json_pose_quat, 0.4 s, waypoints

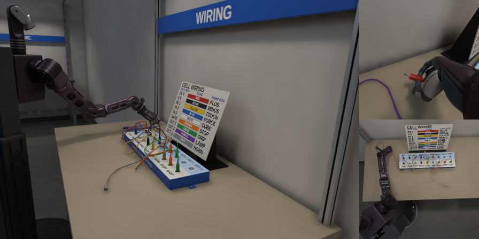R 590 -445 41, 51 -5 -86, -10 -100 0, 2, tips 14 28 89, 17 48 91, 6 37 57, -8 33 51, -18 33 46. Base. Camera -818 -1207 481, 89 38 -25, 40 -92 3
{"arm": {"position": [0.590, -0.445, 0.041], "rotation": [0.013, 0.963, -0.046, 0.266], "gripper": 0.002, "thumb": [0.014, 0.028, 0.089], "index": [0.017, 0.048, 0.091], "middle": [0.006, 0.037, 0.057], "ring": [-0.008, 0.033, 0.051], "little": [-0.018, 0.033, 0.046]}, "base": [0.000, 0.000, 0.000]}

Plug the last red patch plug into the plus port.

{"arm": {"position": [0.591, -0.445, 0.048], "gripper": 0.000, "thumb": [0.016, 0.035, 0.087], "index": [0.017, 0.042, 0.087], "middle": [0.006, 0.038, 0.053], "ring": [-0.008, 0.034, 0.048], "little": [-0.018, 0.034, 0.043]}}
